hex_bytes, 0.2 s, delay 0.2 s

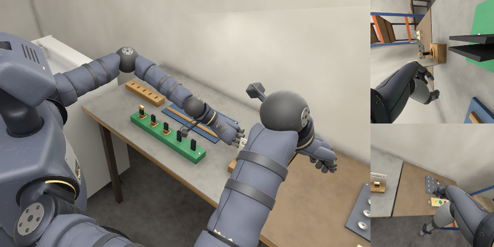R 255 469 398, 0 100 0, 92 0 38, 96, tips 15 -12 123, 21 106 124, 4 106 125, -13 107 122, -28 104 102. L 223 744 761, 67 64 37, -49 0 87, 17, tips 15 -25 124, 15 -70 125, 6 -44 75, -10 -40 66, -22 -39 60. Base. Camera 802, 2 66 75, 100 -3 0

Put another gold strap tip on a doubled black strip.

800800800800800800000800800800800800800800800800800800800800800800800800800800800800D078008008008008008008008008008008008008008008007EA8007DF
